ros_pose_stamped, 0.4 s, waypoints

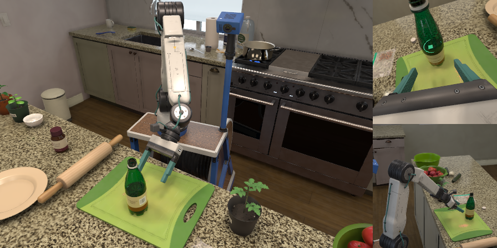R 774 144 114, 77 -15 -62, -20 -98 0, 92. Camera 1340 489 716, -79 -31 -53, -37 93 0
pose: {position: {x: 0.7742, y: 0.1442, z: 0.1141}, orientation: {x: 0.895, y: -0.090, z: 0.434, w: 0.042}}
gripper: {position: 0.0920}

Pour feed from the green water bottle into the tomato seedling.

pose: {position: {x: 0.7848, y: 0.1414, z: 0.1062}, orientation: {x: 0.896, y: -0.091, z: 0.432, w: 0.042}}
